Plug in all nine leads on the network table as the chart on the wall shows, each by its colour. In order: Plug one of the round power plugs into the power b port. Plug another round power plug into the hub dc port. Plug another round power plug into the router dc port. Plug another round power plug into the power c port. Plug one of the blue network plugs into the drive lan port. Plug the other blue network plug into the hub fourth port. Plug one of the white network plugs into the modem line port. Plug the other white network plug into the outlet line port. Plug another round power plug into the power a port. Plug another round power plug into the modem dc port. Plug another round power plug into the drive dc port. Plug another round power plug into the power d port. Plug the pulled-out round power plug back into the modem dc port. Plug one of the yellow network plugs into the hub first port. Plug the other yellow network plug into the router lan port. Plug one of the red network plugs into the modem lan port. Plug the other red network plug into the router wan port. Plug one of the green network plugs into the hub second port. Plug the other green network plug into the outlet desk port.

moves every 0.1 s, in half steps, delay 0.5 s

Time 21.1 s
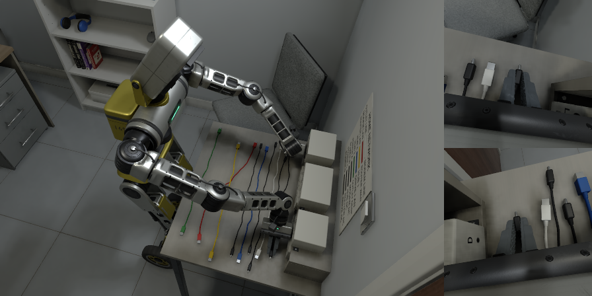C553 R547820367487576437402500521011e493745383 L583820498519577562596500471011e529743511

R470476519499464502500 L454474456502536501500
R471486517499464502500 L456484453502536501500
R471488517500462500500 L456488450500536500500
R471488517500462500500 L456488450500536500500
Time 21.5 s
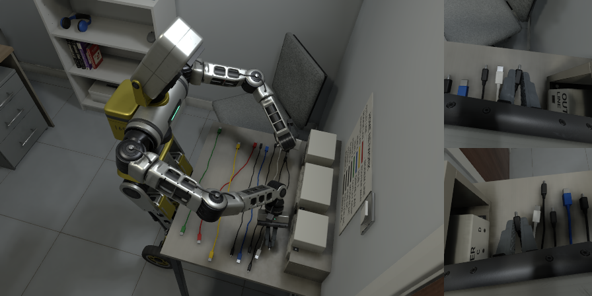C553 R544806372498577436400500504011e489734368 L577807494529577557590499456011e531733521

R471488517500464500500 L456488450500536500500
R473486518500464500500 L456488450500534500500
R471486520500464500500 L456488450500534500500
R470488519499462502500 L454488449502536501500
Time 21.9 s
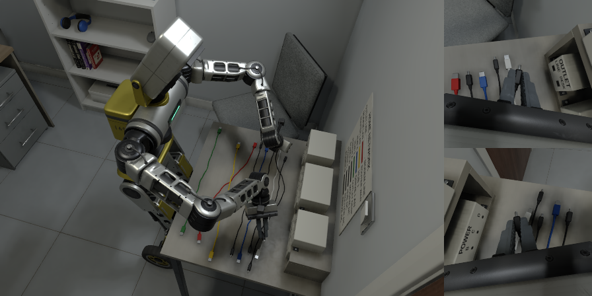C553 R537800376516576437403500476011e484729360 L567801484543576548575499434011e531730523

R471488517499462502500 L454488449502536501500
R473488518500464500500 L453490451500536500500
R477490519500464500500 L456490450500536500500
R491500518500464500500 L460492446500536500500
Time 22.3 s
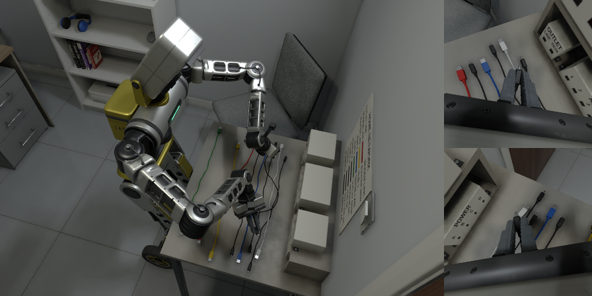C553 R531797380533576444414500449011e479725353 L557798473555576534554499416011e532728520

R513512517500464500500 L470498442500536500500
R544526517502464501500 L488508434499536502500
R570540516502464501500 L508520428499534502500
R583548513500468500500 L533532426500532500500
